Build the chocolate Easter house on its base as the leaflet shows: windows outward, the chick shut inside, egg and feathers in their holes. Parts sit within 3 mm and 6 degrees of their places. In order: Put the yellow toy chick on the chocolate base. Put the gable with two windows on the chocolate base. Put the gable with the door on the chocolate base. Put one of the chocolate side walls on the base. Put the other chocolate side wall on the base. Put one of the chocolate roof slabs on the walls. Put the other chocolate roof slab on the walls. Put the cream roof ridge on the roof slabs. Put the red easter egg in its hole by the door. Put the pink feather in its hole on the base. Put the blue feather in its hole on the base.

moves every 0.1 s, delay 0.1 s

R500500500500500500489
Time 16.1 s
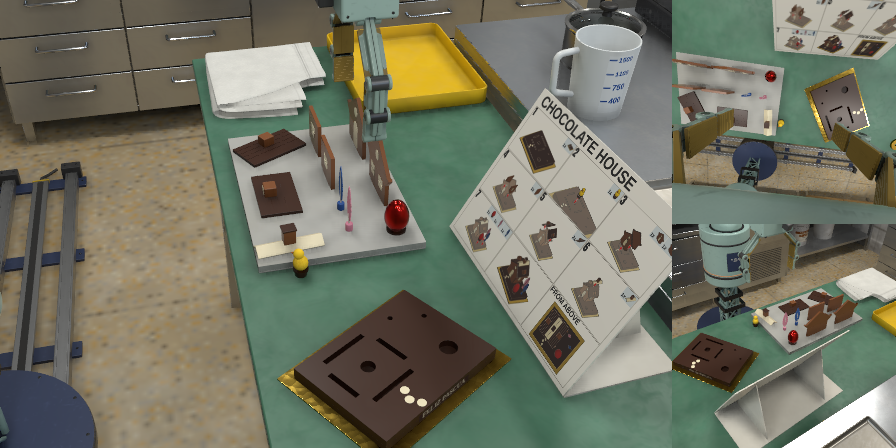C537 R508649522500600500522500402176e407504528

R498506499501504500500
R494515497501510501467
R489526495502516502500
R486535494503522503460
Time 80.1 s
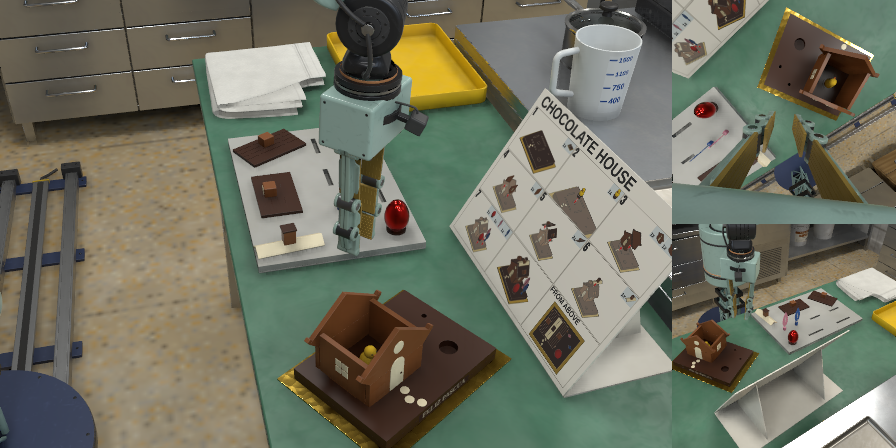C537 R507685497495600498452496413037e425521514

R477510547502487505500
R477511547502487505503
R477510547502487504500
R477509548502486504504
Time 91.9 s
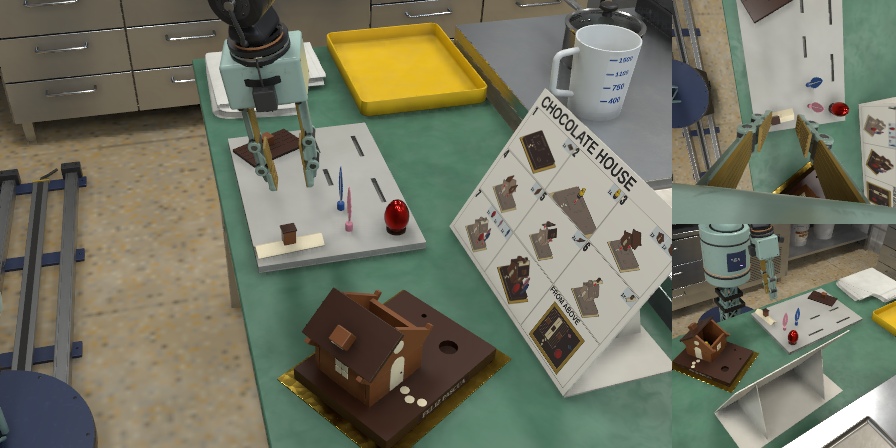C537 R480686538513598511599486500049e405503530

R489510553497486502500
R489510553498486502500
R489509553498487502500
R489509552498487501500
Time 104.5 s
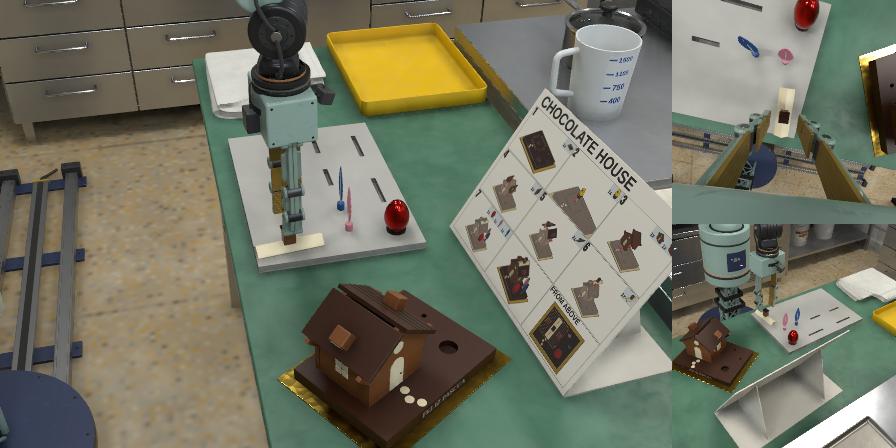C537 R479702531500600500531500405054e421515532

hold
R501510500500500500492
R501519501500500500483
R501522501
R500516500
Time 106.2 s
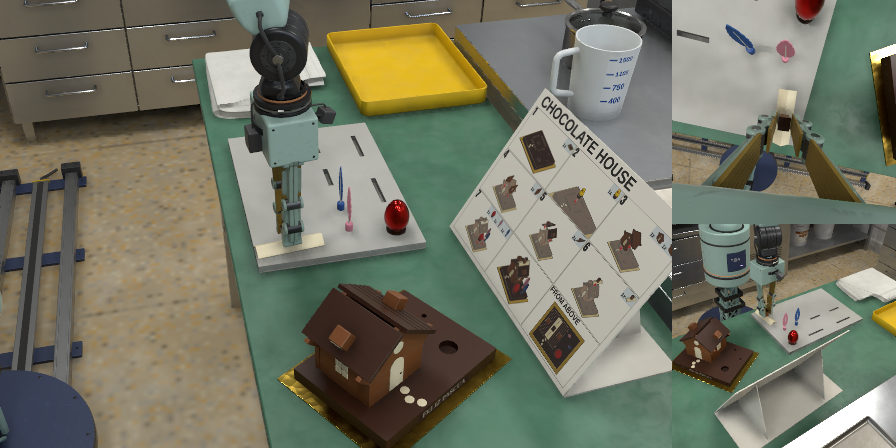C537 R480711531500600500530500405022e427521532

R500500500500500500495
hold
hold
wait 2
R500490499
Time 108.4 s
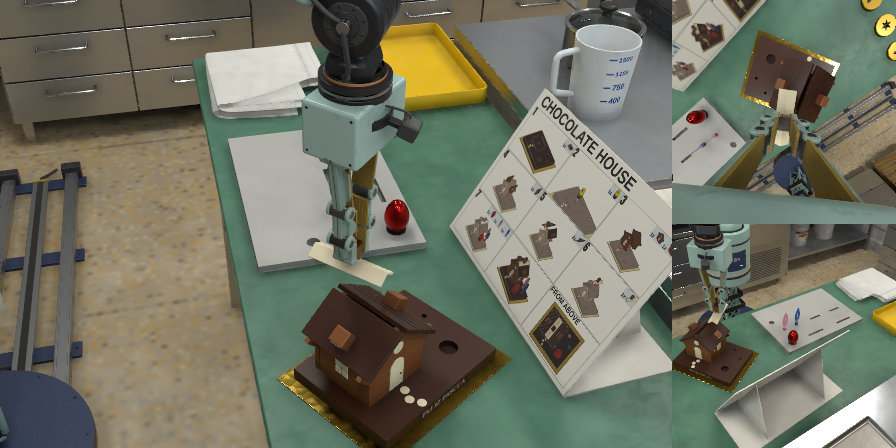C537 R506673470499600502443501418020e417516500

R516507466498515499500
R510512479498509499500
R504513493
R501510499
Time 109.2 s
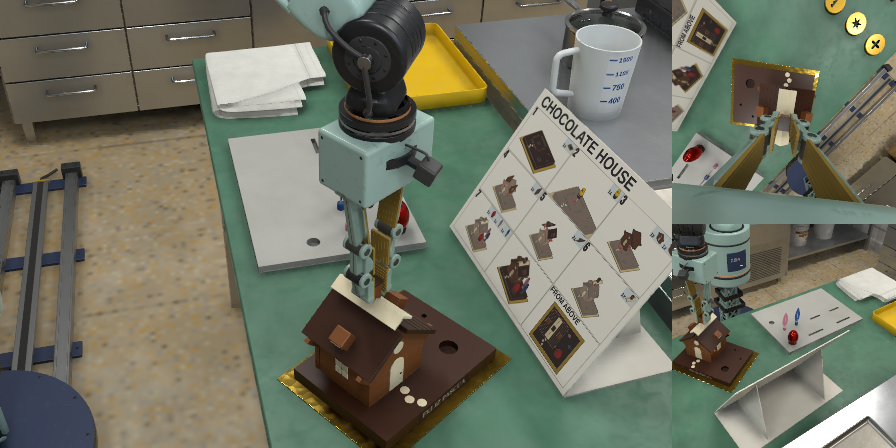C537 R512677458500600500428500430020e422524492

hold
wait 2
R499501500
R499503500
R499504500500501499500
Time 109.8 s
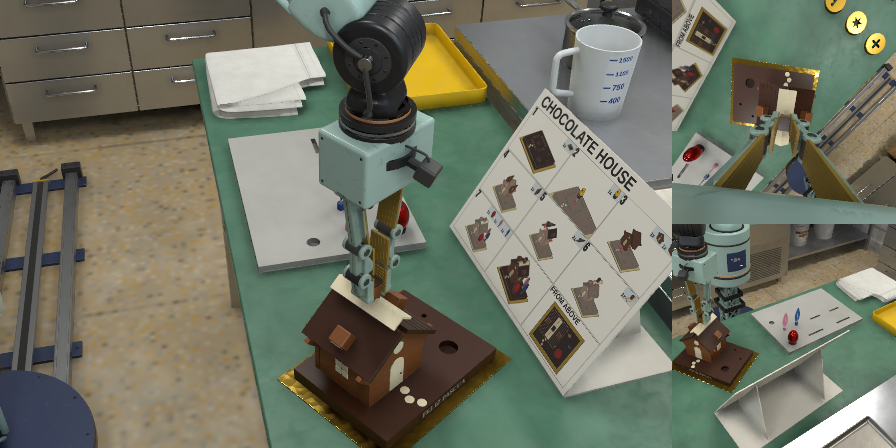C537 R511678458500600500428500430020e422524492

R500505500
R500504500
R500505500
R500505500
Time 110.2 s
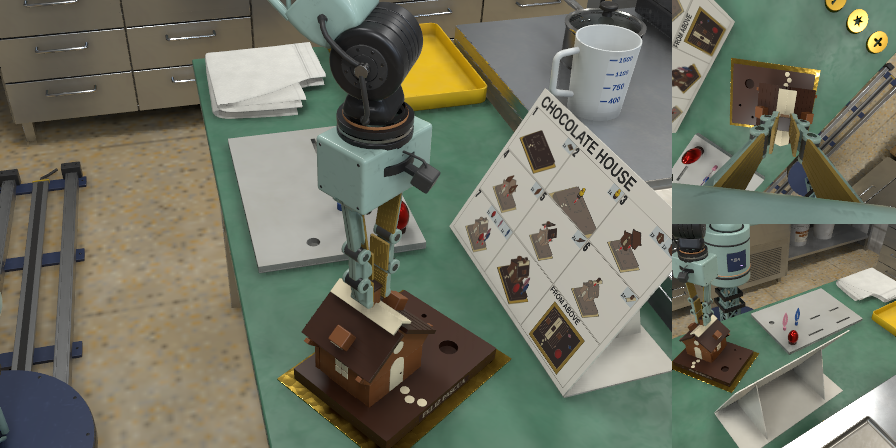C537 R511680458501600500428501431020e422524492

R500505500
hold
R500500500
hold
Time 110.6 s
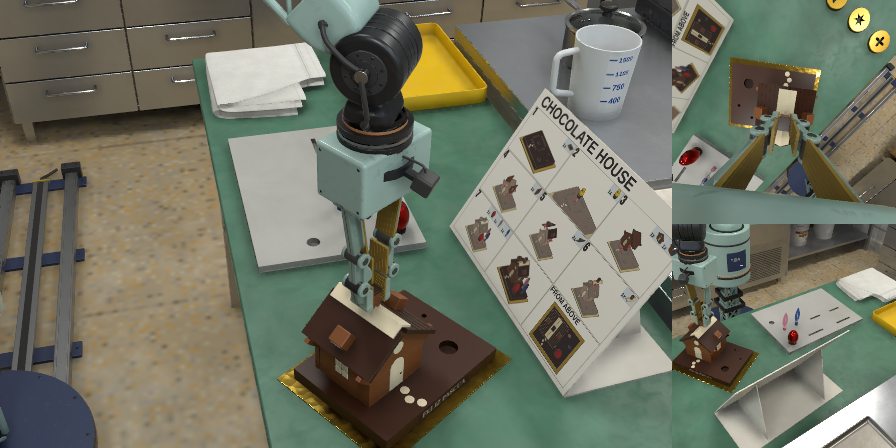C537 R511681458500600500428500431020e423525491

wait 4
R500500500500500500517
hold
hold
hold
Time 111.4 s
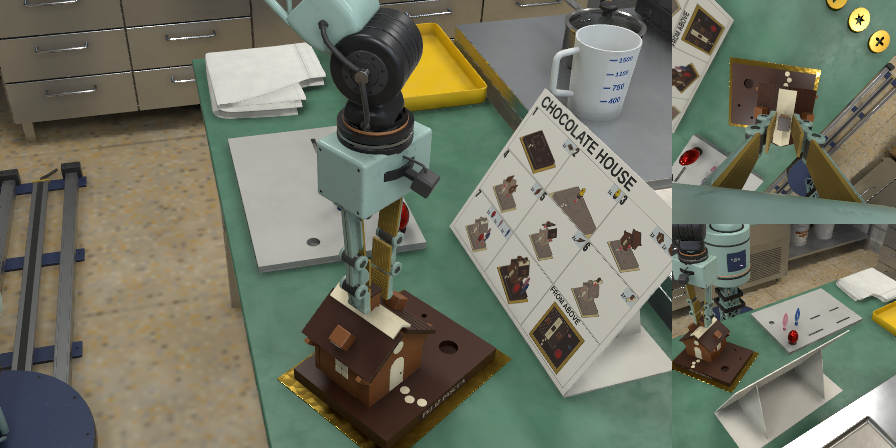C537 R511681458500600500428500431037e423525491

hold
hold
R500489500
R500479503500499500503
R502475515500496500500
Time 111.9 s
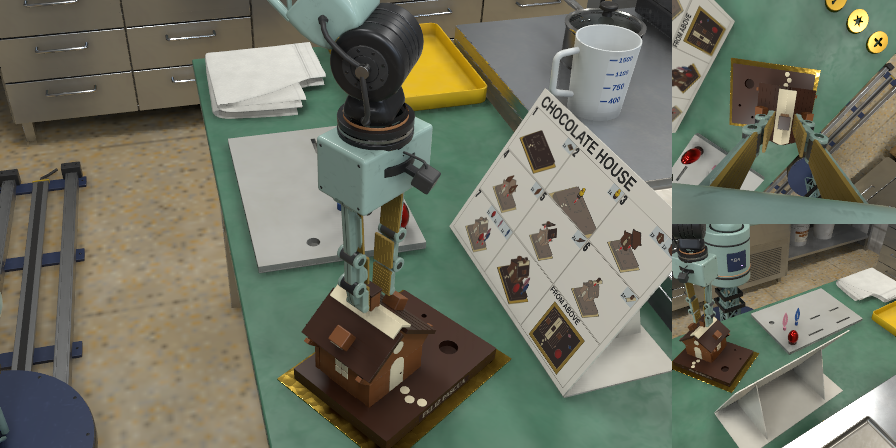C537 R511678458501600500428501431037e422524492

R505481529500493501509
R508491542499490501500
R509501550499488500505
R509509553500488500500
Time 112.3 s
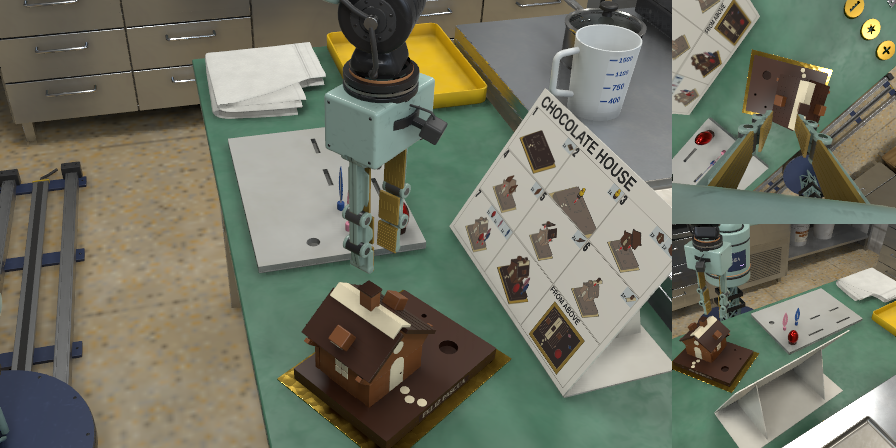C537 R514672472501600499437500422049e420520499

R509511552501488501505
R509512552501488501500
R509514552501488500505
R508515551501488500500
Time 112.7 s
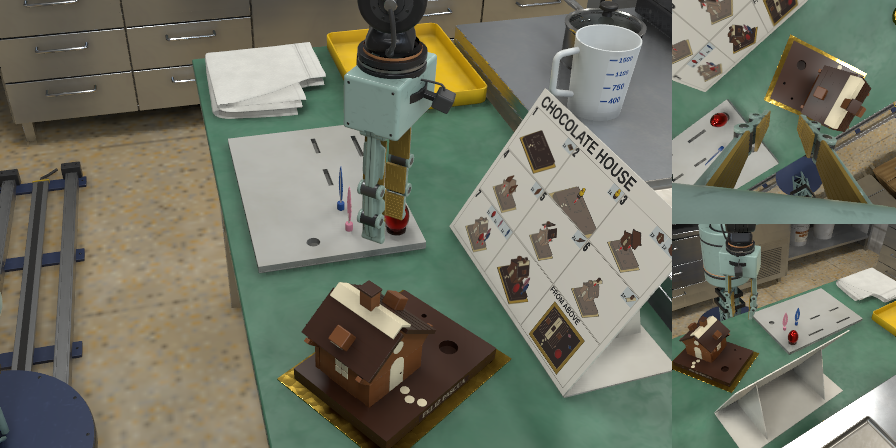C537 R518677495499600499452498412059e425521512

R509515551501488500505
R509516551502488500500
R508516551502488499505
R509518550502488499500
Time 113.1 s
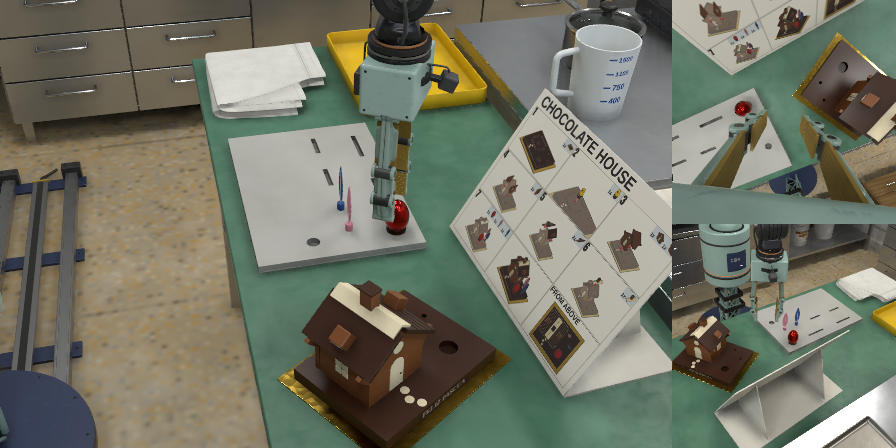C537 R522683518499600499470498405069e430525524

R509518550501488500504
R508518545501489500500
R506519539501491499500
R504516524502494499500
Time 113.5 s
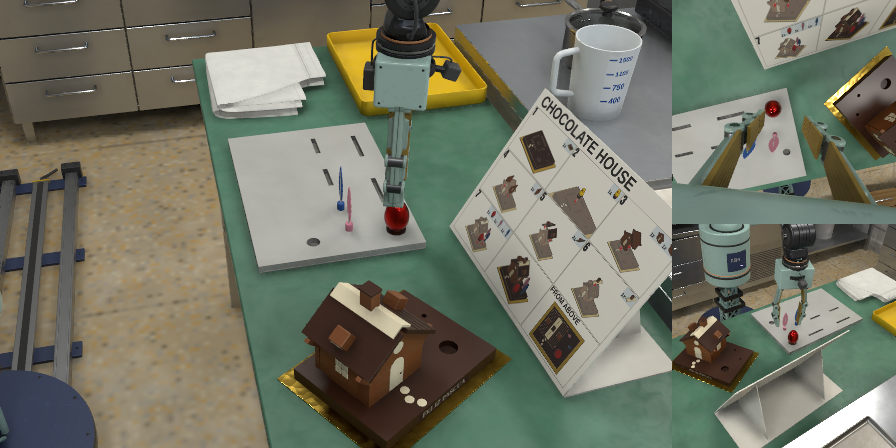C537 R526692539499600498487498401076e436531536

R502513510
R501509502
R500503501501500499500
R500501500
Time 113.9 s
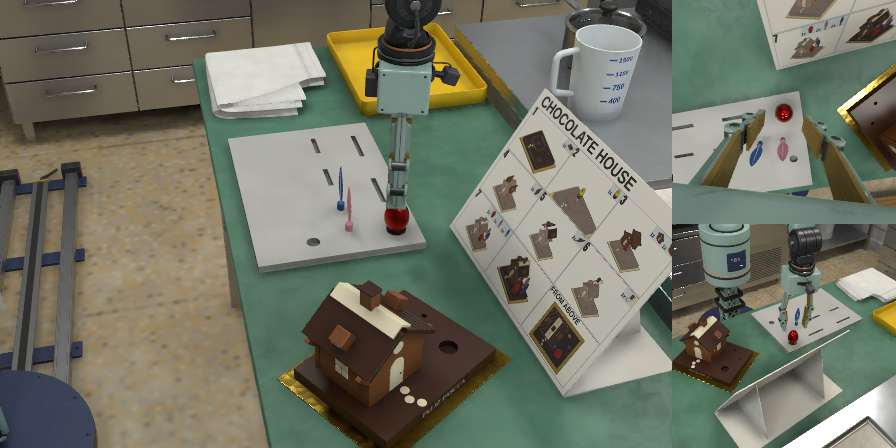C537 R527697543499600499490499400076e439535540

hold
hold
hold
hold
R502510499501502500496
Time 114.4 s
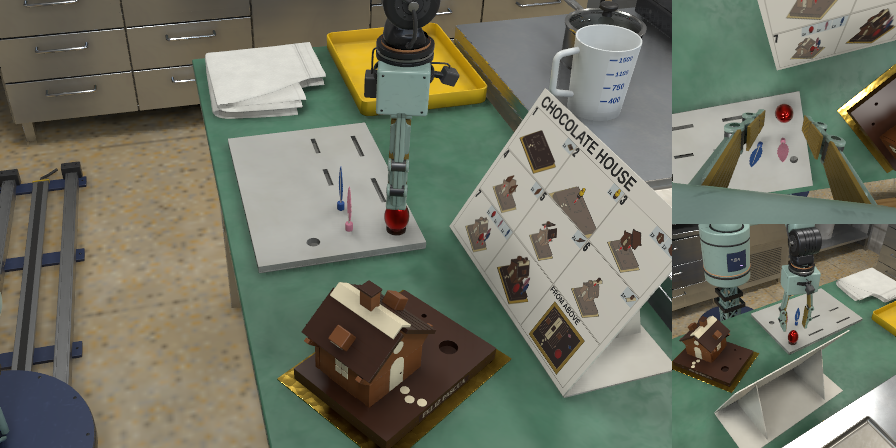C537 R527697543500600499490499400076e439534540

R503521499501504499488
R502529499
R500529500500501500488
R500524499
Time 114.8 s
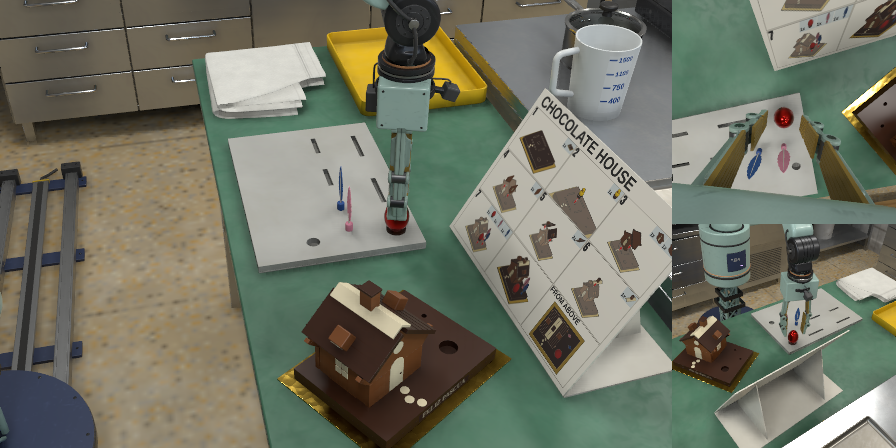C537 R528704543500600500487500401064e442539539

R500519500
R500509500
hold
hold
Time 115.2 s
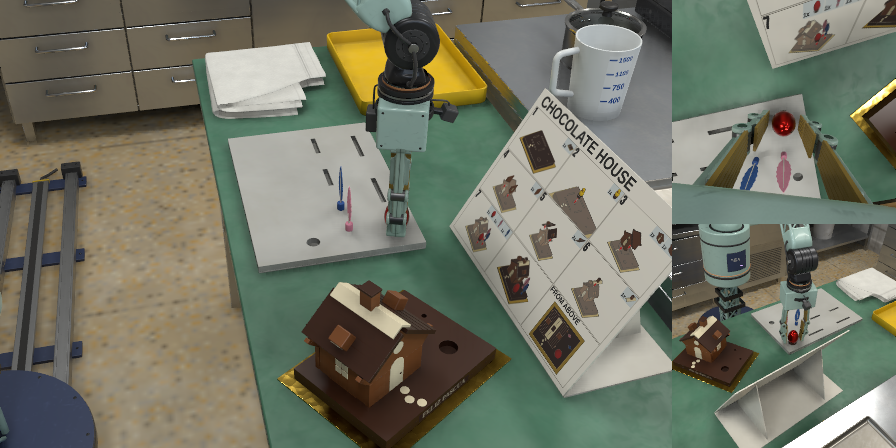C537 R528713543500600500487500401060e446544539

R500500500500500499494
hold
hold
hold
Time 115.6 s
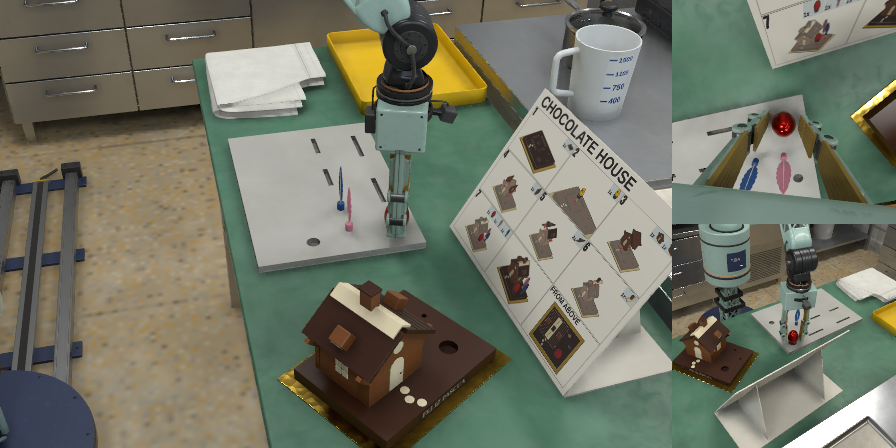C537 R528713543500600500487500401057e446543539

R500500500500500500486
hold
hold
hold
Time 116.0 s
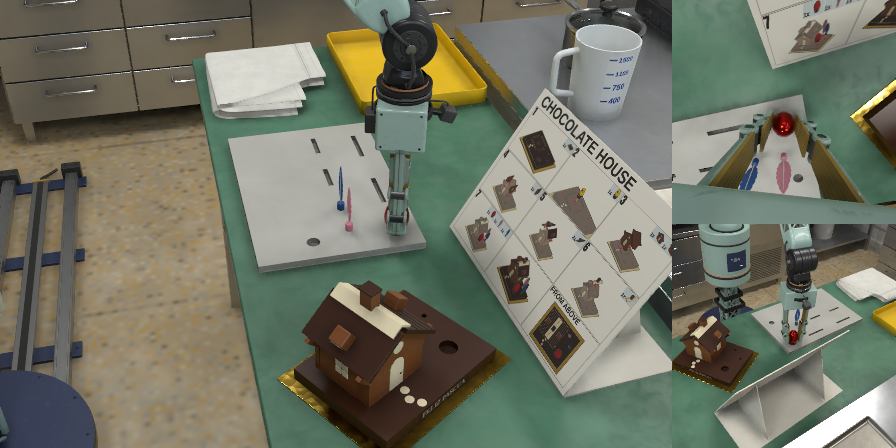C537 R528713543500600500487500401043e445543539

hold
R500500500500500500497
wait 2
R500491500
R500482497
R503480484500499500500
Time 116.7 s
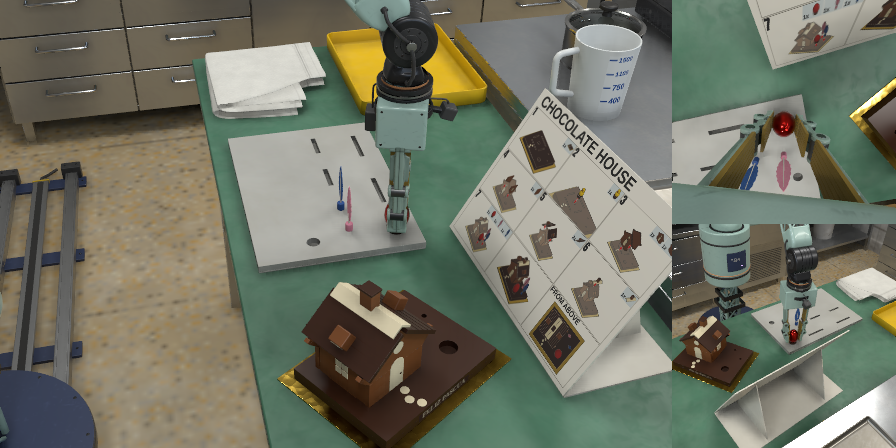C537 R528711543500600500487500401042e445543539

R506485469500497501500
R509490457501495501500
R510492452501494500500
R511495449500494500500
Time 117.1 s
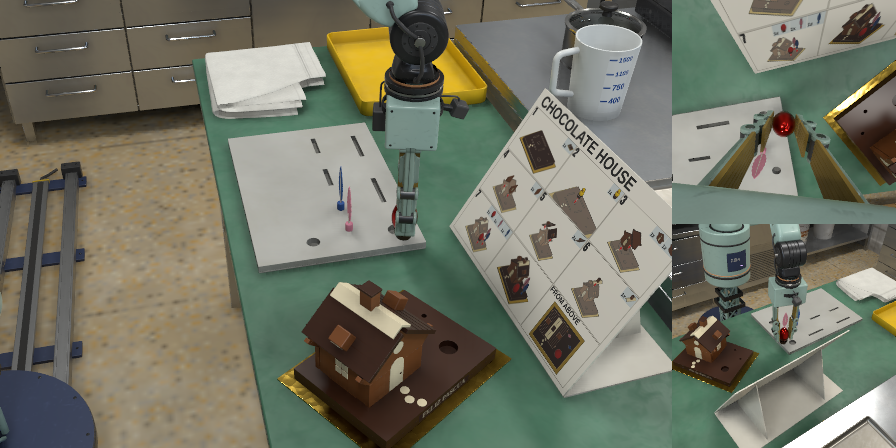C537 R531704528500600501492501400042e443540532

R511496448499494500500
R510496448499494500500
R510496448499495500500
R511497448499495499500
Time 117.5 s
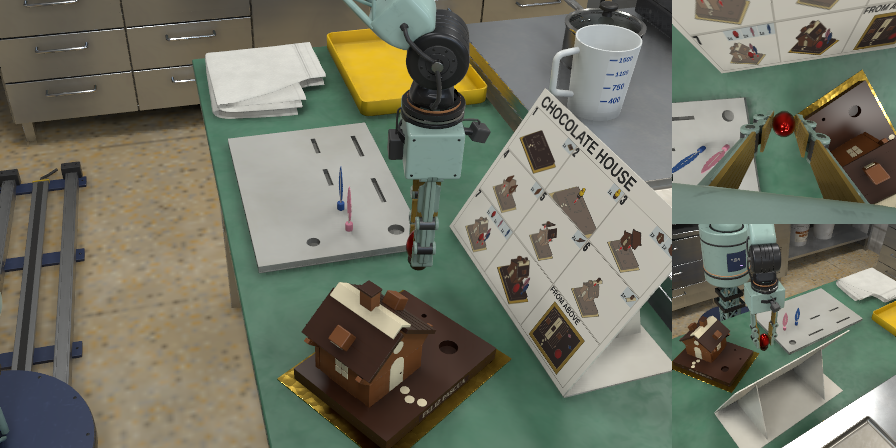C537 R535702506499600501501501400042e444543518

R511498448499494499500
R510499448498494499500
R511500449498494499500
R510501453499495499500
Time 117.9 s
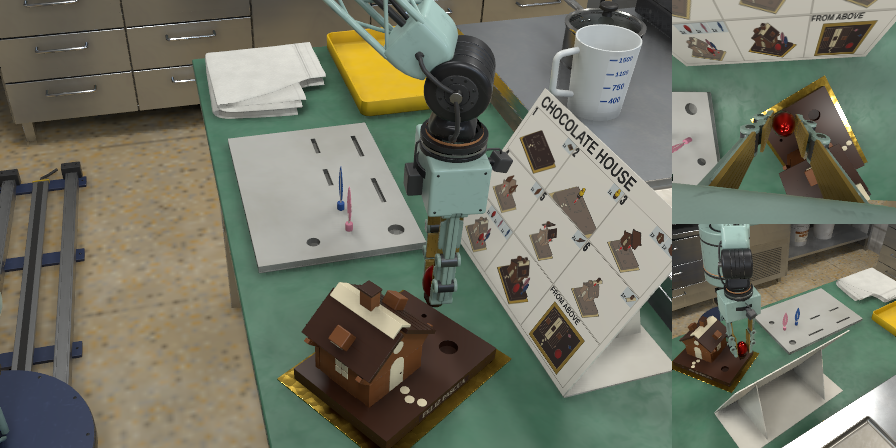C537 R540701480500600501512501401042e446549501

R508505459499496500500
R505509474498497499500
R502511489
R501507497
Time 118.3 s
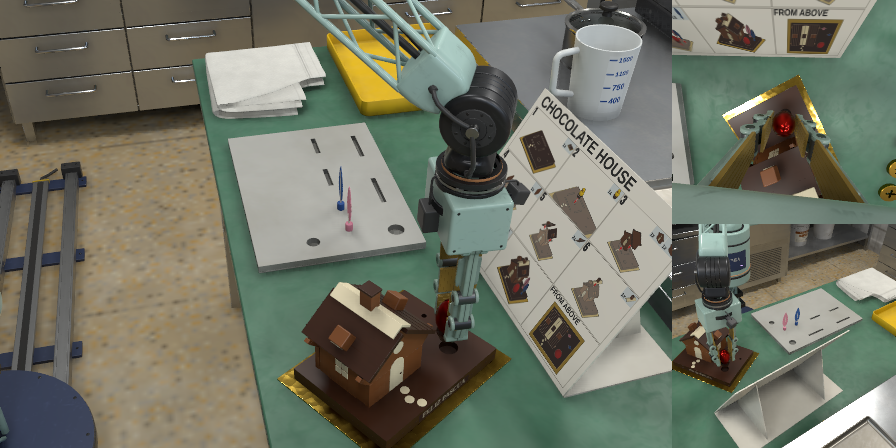C537 R542704468499600501516501401042e447554494

R501503500
hold
hold
R500500500
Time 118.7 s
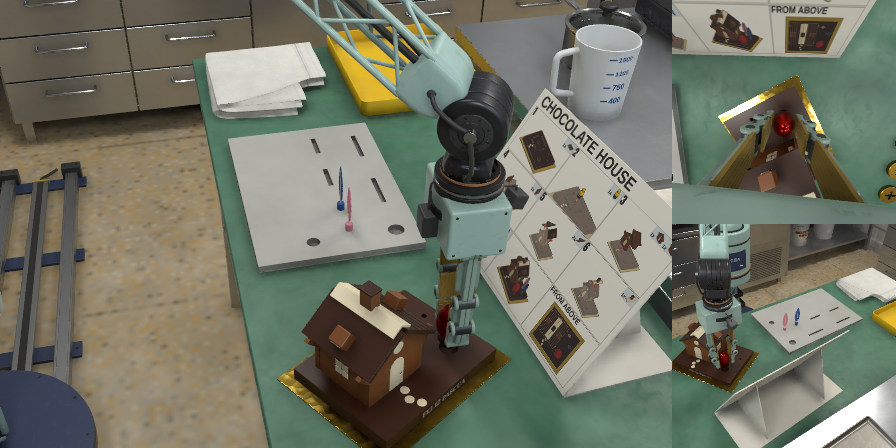C537 R542705468500600500516500401042e448555494

hold
hold
R500501500
R500502501
R500504501500499500500
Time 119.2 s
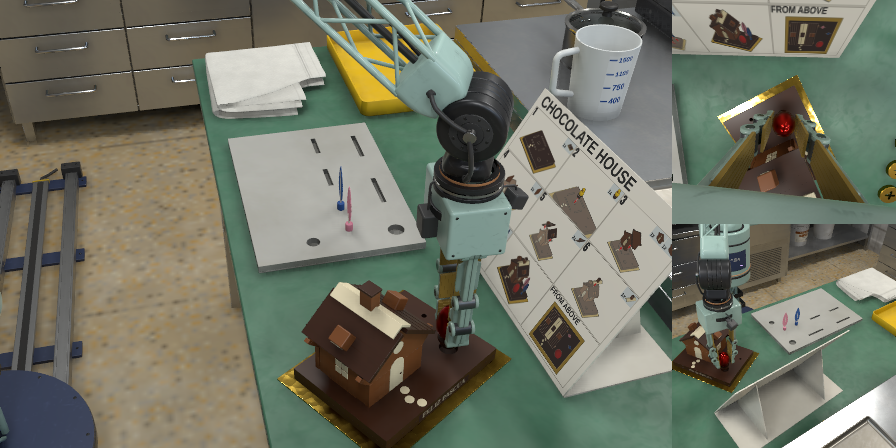C537 R542706467500600500516500401042e448555495

R500504500
R500505500
R500505500
R500506500
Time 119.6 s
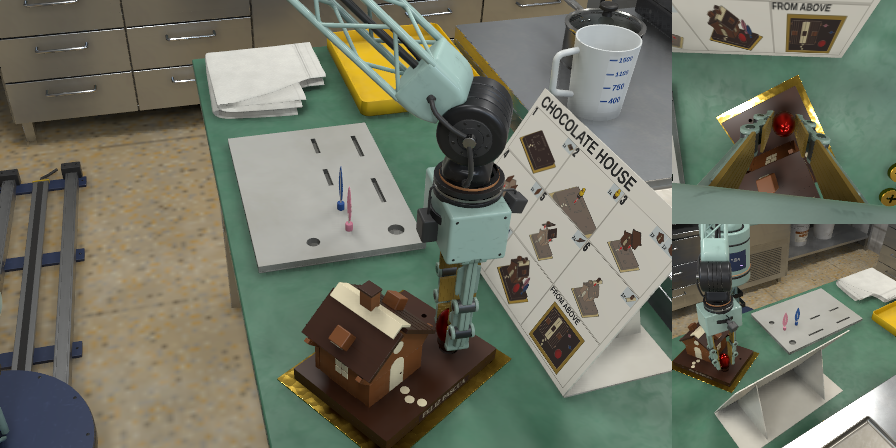C537 R542708468500600500517500401042e448556495

R500506500
R500505500
R500505500
R500504500
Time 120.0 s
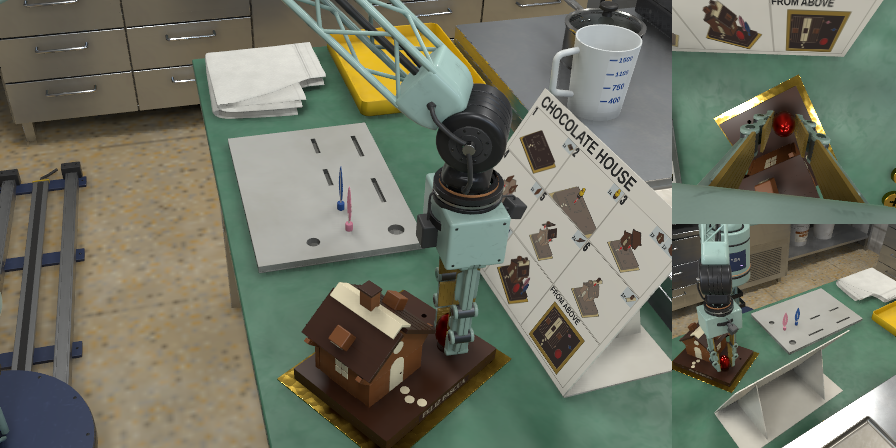C537 R542710468500600500517500401042e449557494

hold
hold
R500501500500500500517
hold
hold
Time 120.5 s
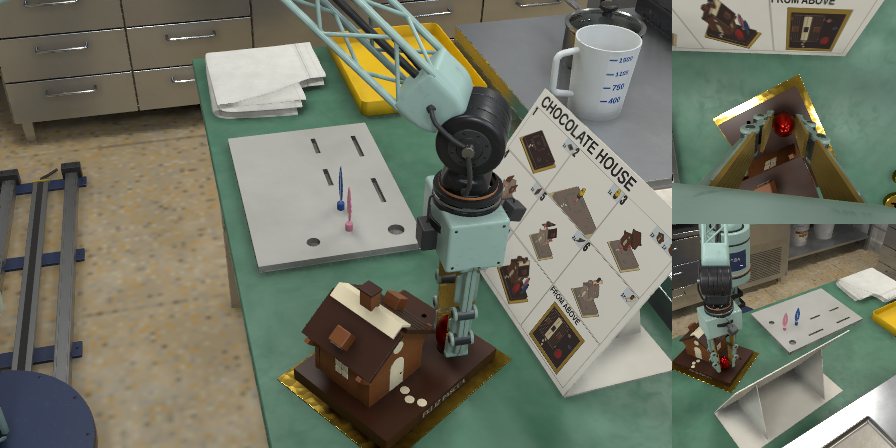C537 R542711468500600500517500401042e449558494

hold
hold
hold
R500489500
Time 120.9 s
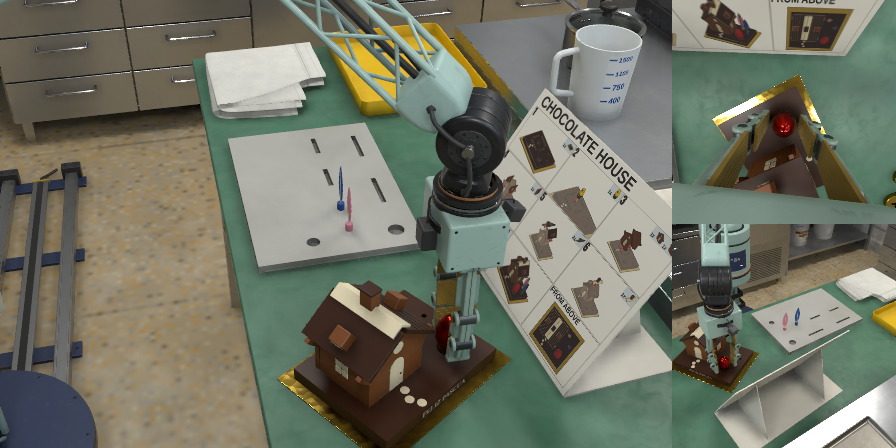C537 R542711468500600500517500401059e449558494

R500477500
R499470500
R499470502
R495469510500495501500
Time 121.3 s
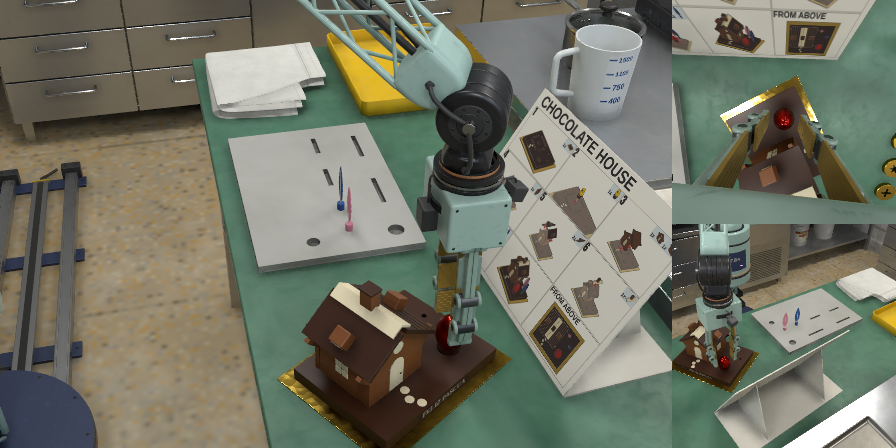C537 R542701468501600500517500401059e447553495

R491469520499488500497
R484476533498481500500
R479482543498476501497
R478488548497473502500
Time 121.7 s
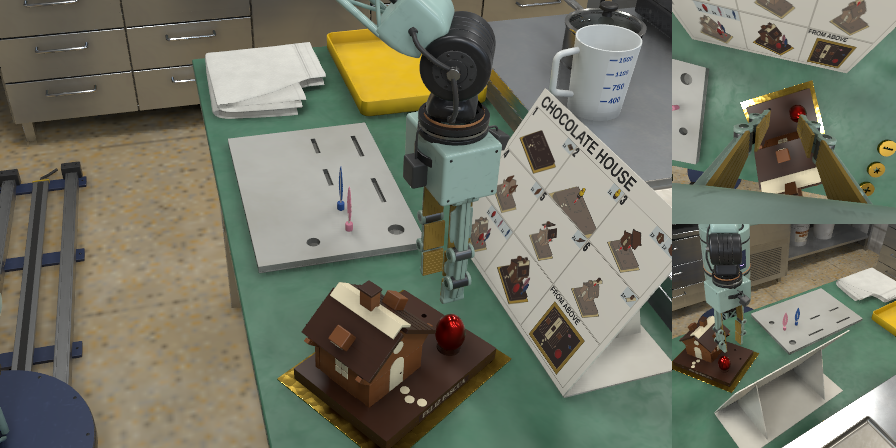C537 R537690479502600498538497407055e441542501

R477491549497472502500
R477494549498472502500
R477495549498472503496
R477497549498472503500
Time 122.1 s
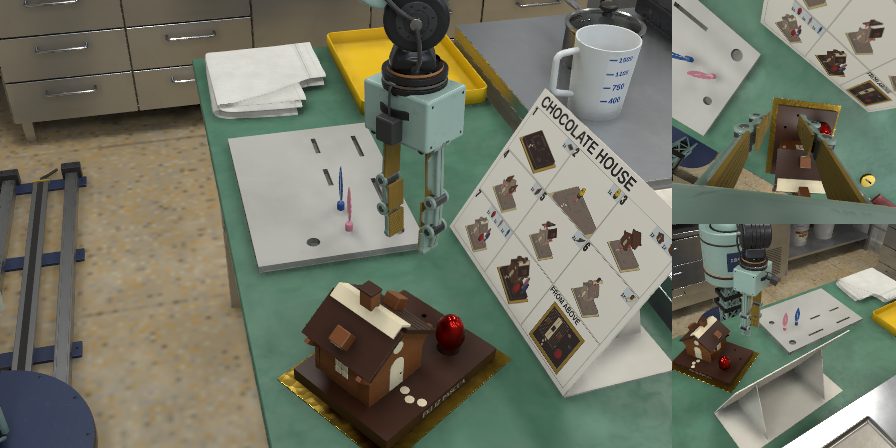C537 R527686500503600494573494432053e434530516

R477498550498472503500
R476498549498472504500
R476499550498472504496
R477499549498472504500
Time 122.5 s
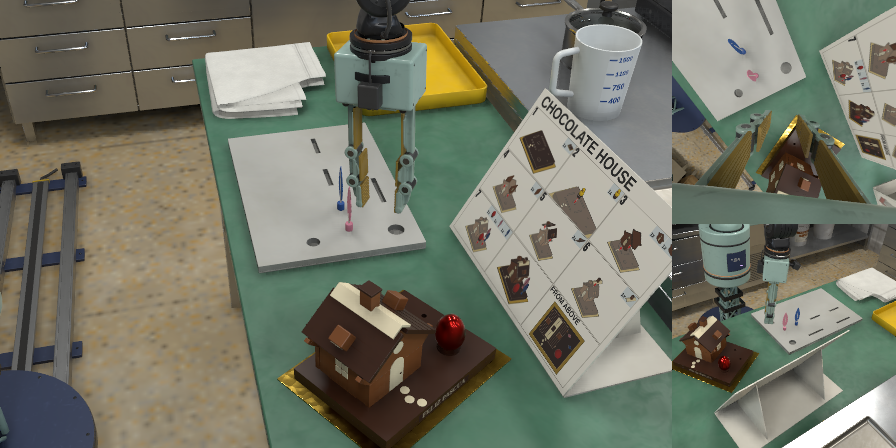C537 R517685522503599490595494469049e428522530

R477500549498473504500
R479503545498475504500
R481505539498478504500
R488508525499486503500
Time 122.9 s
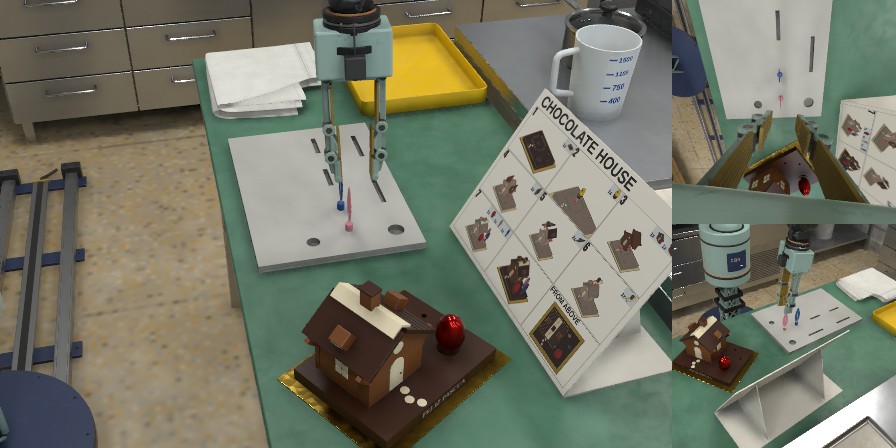C537 R508685543504599486600498510048e423518544

R495511511500494502500
R499509502501498502500
R500504500
R500501500
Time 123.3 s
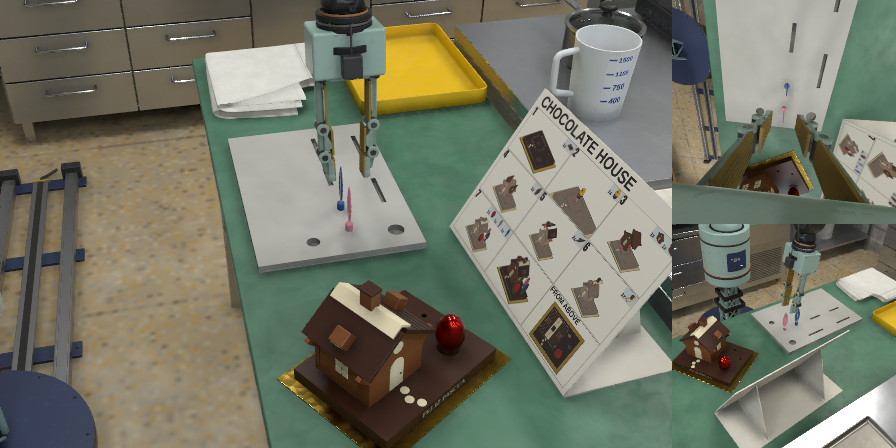C537 R505689547503599485598500520048e423519549

R500500500501500500500
hold
hold
hold
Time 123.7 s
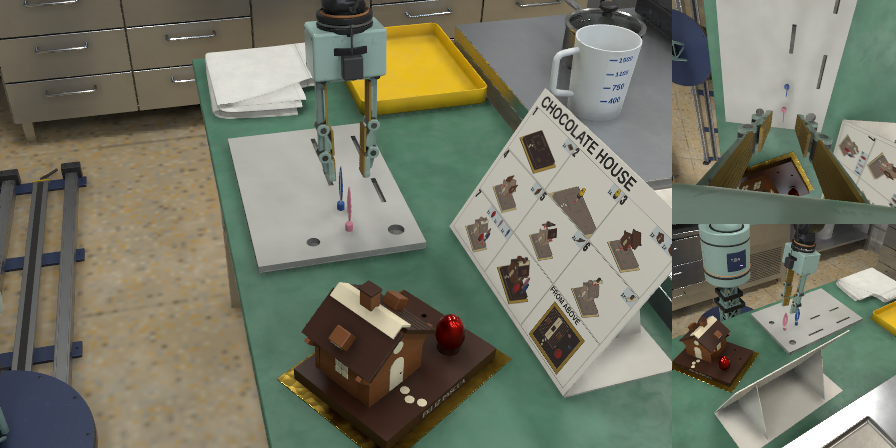C537 R505689548503599486598500520048e424519548

R499509499500498500496
R499519498500496500492
R501526497
R501526497500499499488
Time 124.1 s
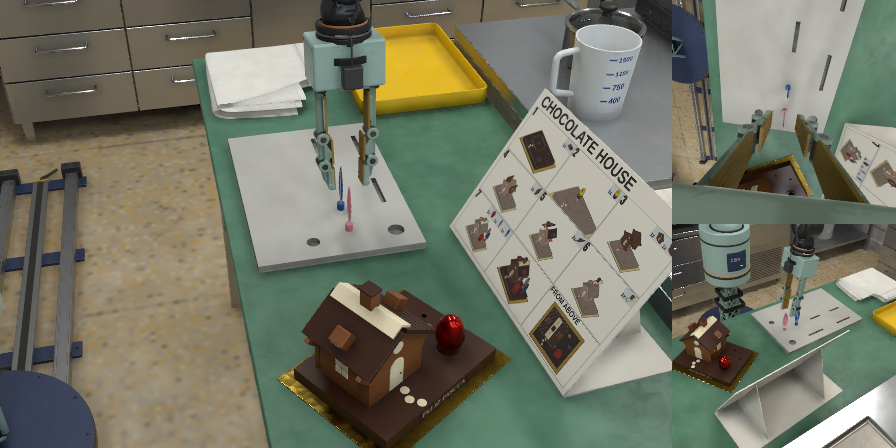C537 R505696547503599486597501523040e427523548

R501526497
R501526497500500499496
R501527496
R500526496
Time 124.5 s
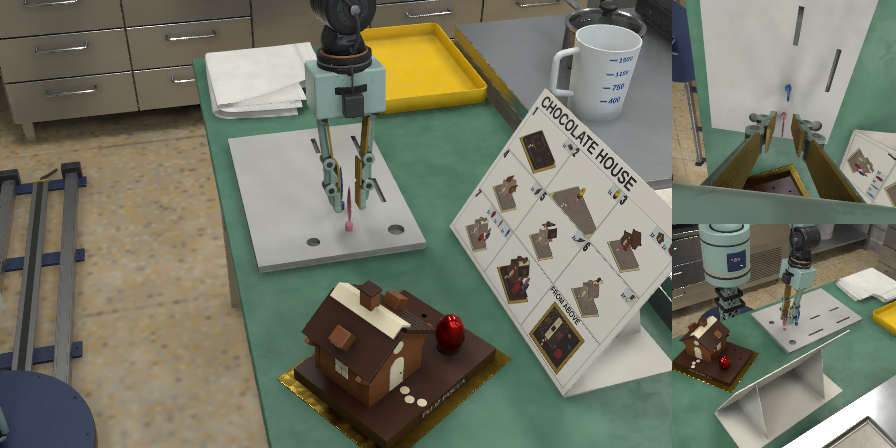C537 R506706545503599486597500523032e432527548

R501522497
R501516498
R500508499
R500502500500499500497
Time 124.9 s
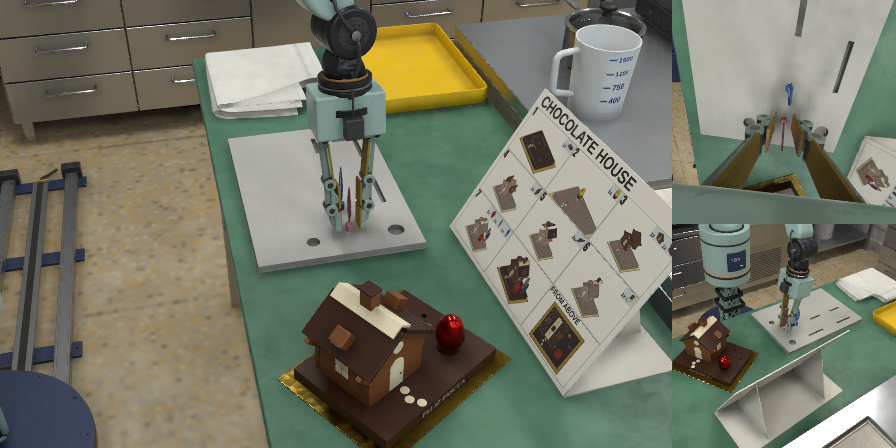C537 R506715544503599486597500523031e437534548

hold
hold
R500500500500500500495
hold
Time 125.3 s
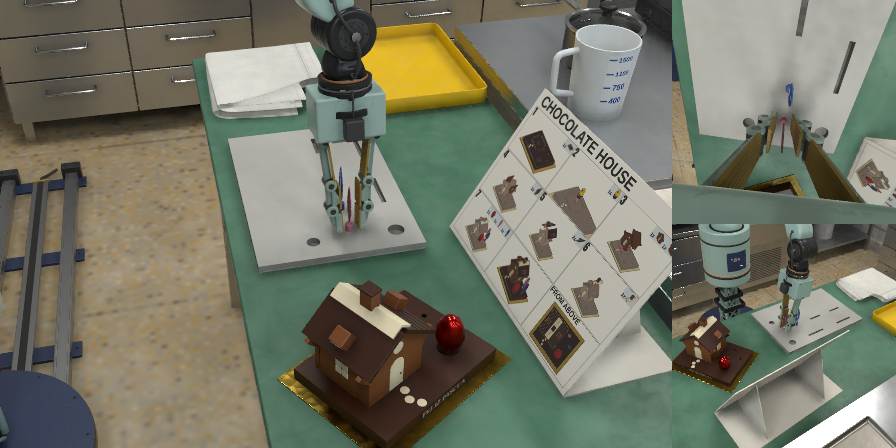C537 R506715544503599486597500524025e437534548

hold
R500500500500500500487
hold
hold
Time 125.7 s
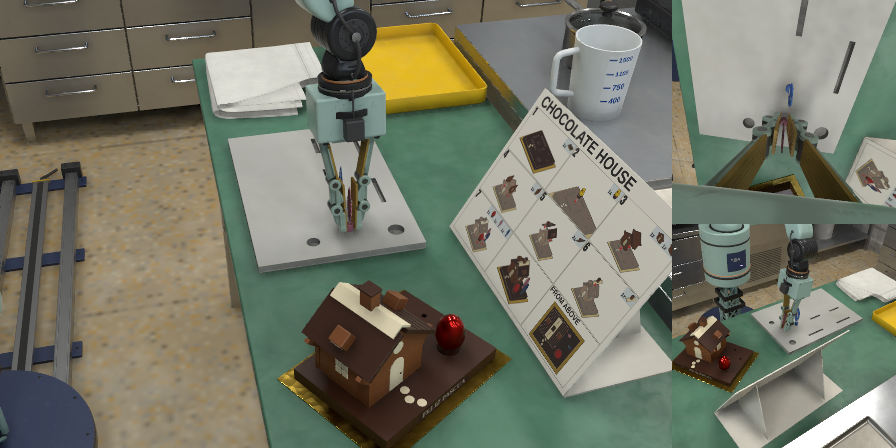C537 R506715544503599486597500524013e437534548

R500500500500500500496
hold
R500500500500500500496
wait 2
R500491500
R500482498500501500500
R503480486501507500500
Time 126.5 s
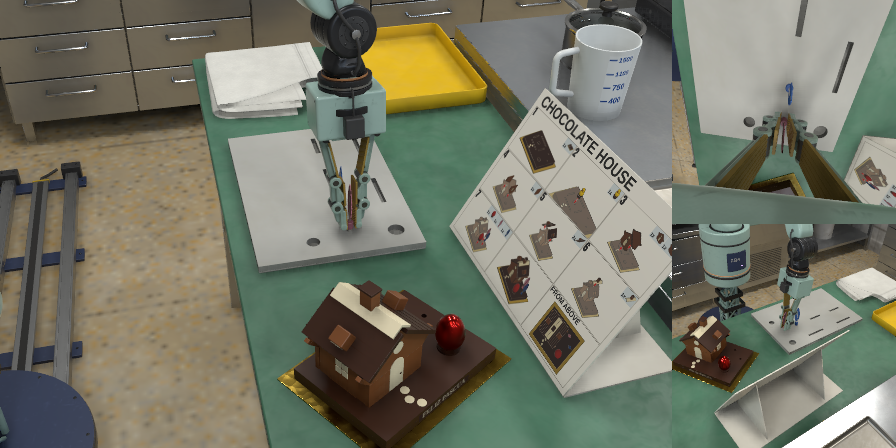C537 R506713544503599486597500524013e437533548

R507486473501514500500
R511490460502520501500
R513491454501523500500
R514494450500524500500
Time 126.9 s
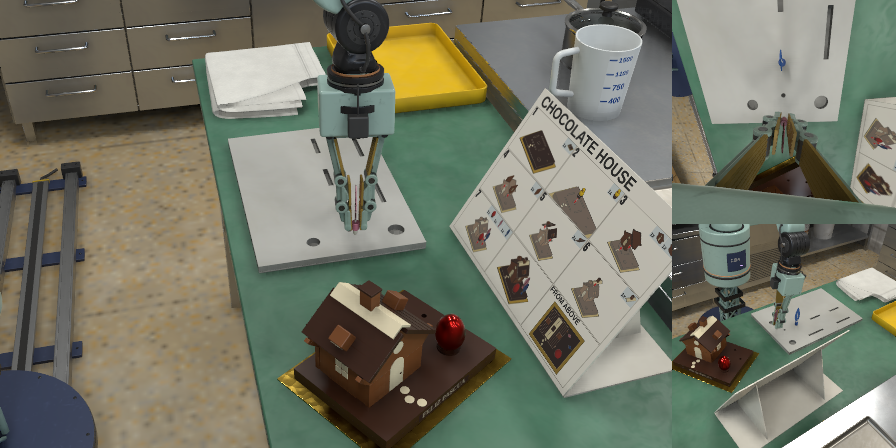C537 R509706531500599488600500501013e435530540

R514495450499524500500
R514496450499524500500
R513498450499524500500
R513498450498524500500
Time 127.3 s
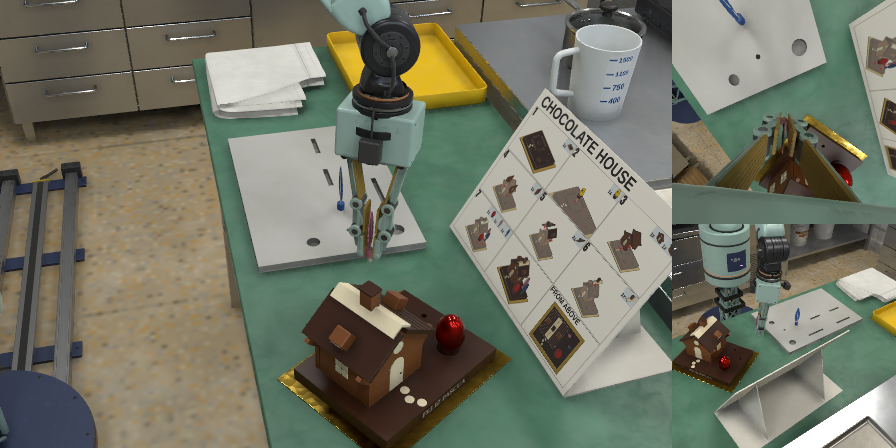C537 R515704509495599490593501464013e438534525

R513499451497524500500
R512502456497522500500
R511505462497518500500
R506509476498511500500
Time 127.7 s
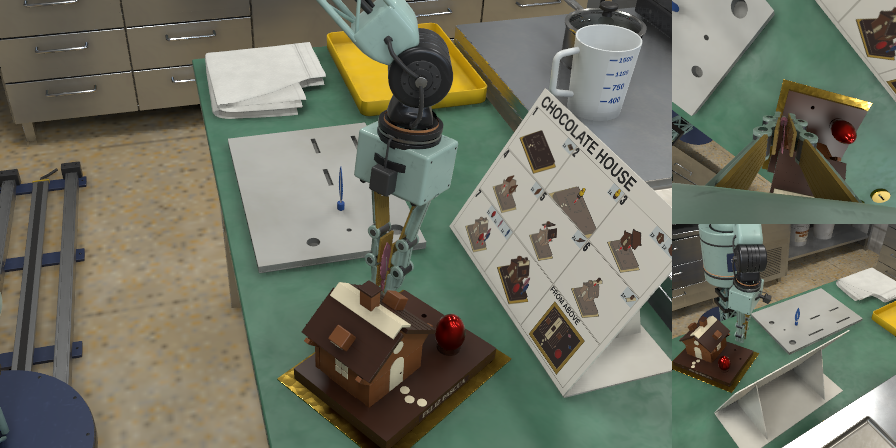C537 R520704489490599491575502434013e442540512

R503511490498505499500
R501508498
hold
R500501501
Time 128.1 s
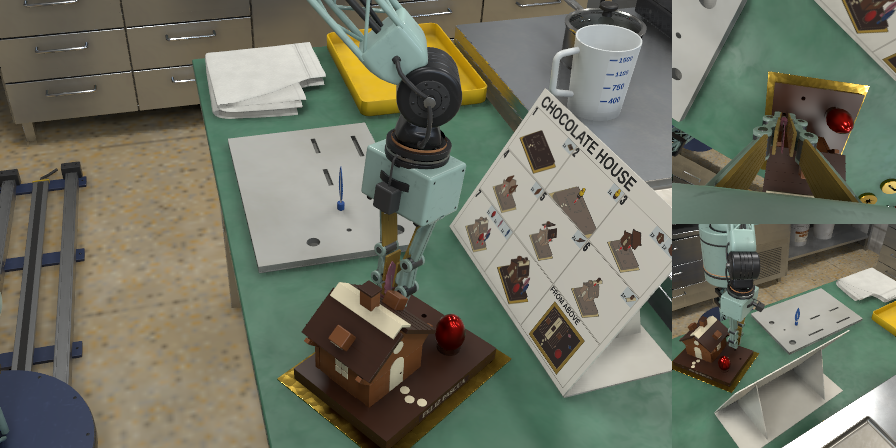C537 R521708484490599490570500428013e444545508

hold
R500501500
hold
hold
R500501500
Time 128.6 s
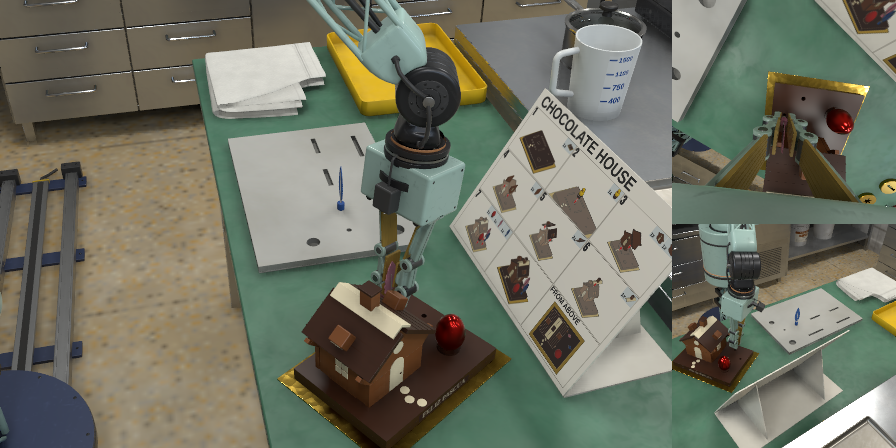C537 R522708484490599490570500428013e444544509

R500502500500500501500
R500504500
R500505500500501501500
R500505500
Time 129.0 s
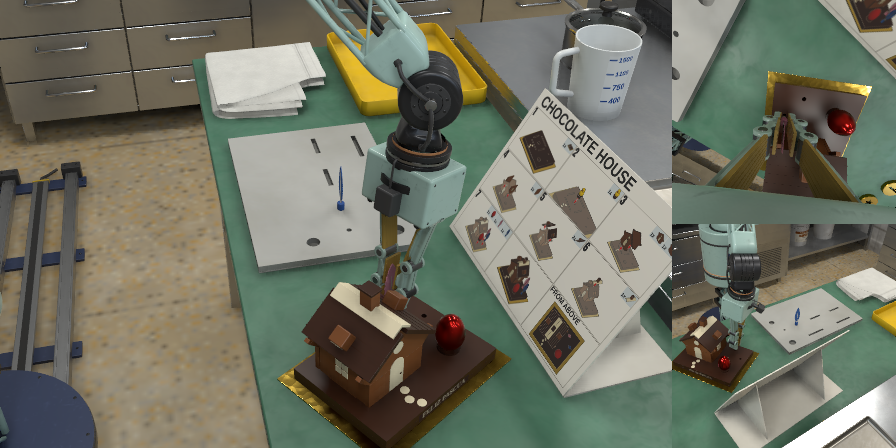C537 R521709484489599490570501428013e445546508

R500505500500500500500
R500505500
R500500500
hold
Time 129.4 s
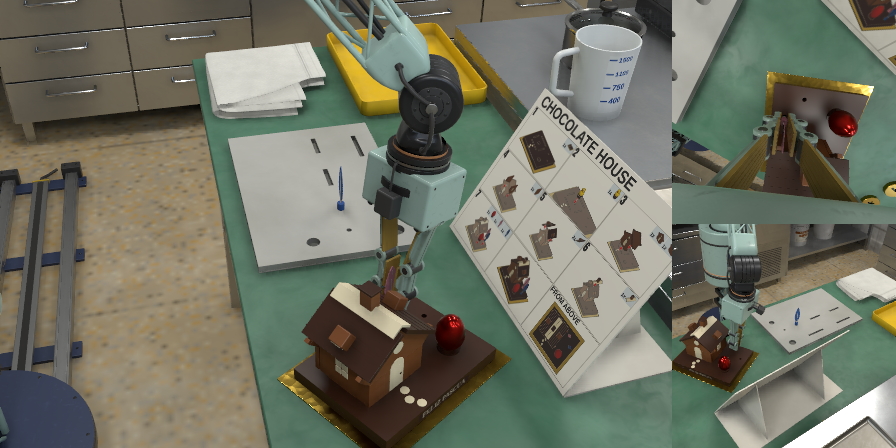C537 R521710484489599490569501428013e446547508

hold
hold
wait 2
R500496500
R500492500
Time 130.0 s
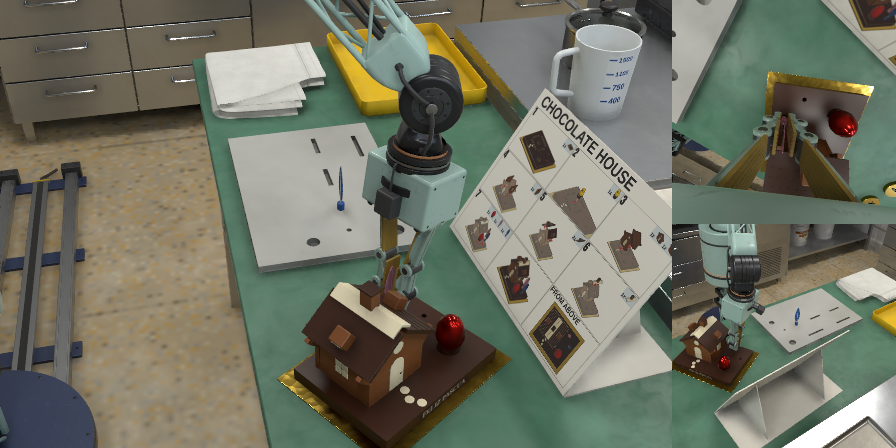C537 R521710484489599490569501428013e445546508

R500493500
R500497500
hold
hold
